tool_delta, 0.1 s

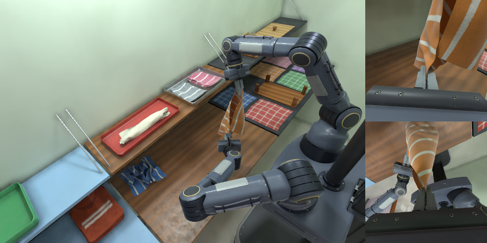R 219 591 799, 17 89 -42, 92 1 40, 2. L 159 848 751, 3 34 94, 100 0 -3, 2. Base. Camera 1013, -7 69 73, 100 10 0

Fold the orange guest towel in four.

R502500504491504484498 L500493490495497502498 B500500500
